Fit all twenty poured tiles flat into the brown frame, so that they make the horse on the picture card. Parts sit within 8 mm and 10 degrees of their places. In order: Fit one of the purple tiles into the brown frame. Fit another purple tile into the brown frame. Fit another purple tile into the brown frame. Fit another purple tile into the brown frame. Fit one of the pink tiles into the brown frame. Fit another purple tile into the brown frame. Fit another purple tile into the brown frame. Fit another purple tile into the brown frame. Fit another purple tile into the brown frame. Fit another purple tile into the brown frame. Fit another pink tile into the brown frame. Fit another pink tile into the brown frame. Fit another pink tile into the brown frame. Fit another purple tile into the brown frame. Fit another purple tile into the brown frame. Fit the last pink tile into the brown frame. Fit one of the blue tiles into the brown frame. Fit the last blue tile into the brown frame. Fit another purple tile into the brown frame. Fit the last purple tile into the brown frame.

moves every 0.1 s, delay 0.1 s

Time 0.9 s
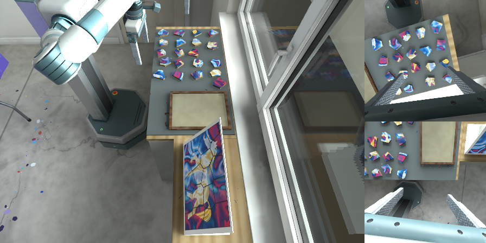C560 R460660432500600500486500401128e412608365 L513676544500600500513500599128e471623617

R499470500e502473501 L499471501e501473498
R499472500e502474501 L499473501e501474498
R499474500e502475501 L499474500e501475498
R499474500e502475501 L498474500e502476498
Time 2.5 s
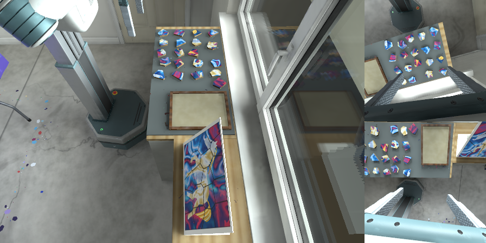C560 R460626432500600500486500401128e411576365 L513642544500600500513500599128e471591617

R499473501e503474501 L499473500e502474498
R499472501e503473501 L499472500e501474498
R498474501e503474500 L498474500e502475499
R498478501e502475500 L498478501e502476499
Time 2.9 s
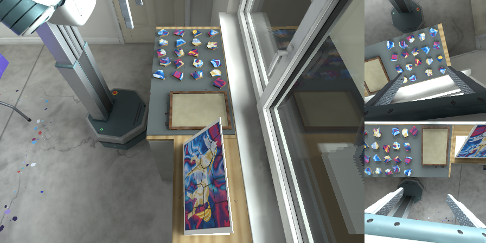C560 R460617432500600500486500401128e412565365 L514633544500600500513500599128e471580617

R498484500e502482500 L498484501e502482499
R499490500 L499490501
L499495500
hold
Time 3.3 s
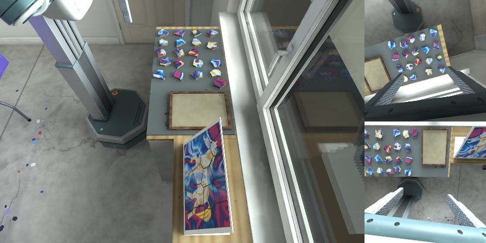C560 R460613432500600500486500401128e412561364 L513629544500600500513500599128e471576617

hold
hold
hold
hold
R498499501 B503495494
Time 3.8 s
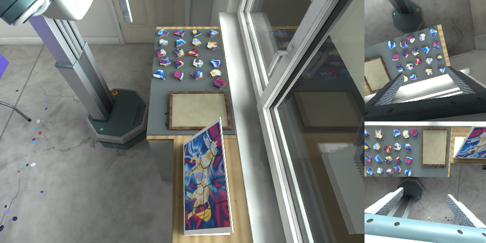C560 R460613432500600500486500401128e412560364 L513629544500600500513500599128e471576617

B508485483
B514474470
B519464458
B523455447
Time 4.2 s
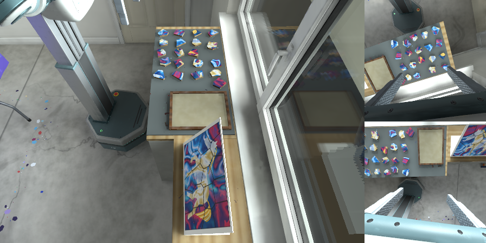C560 R458612420500600499480499402128e403561349 L518629528500600499520501598128e484576595

B525447440
B527443435
B528442433
B527444434
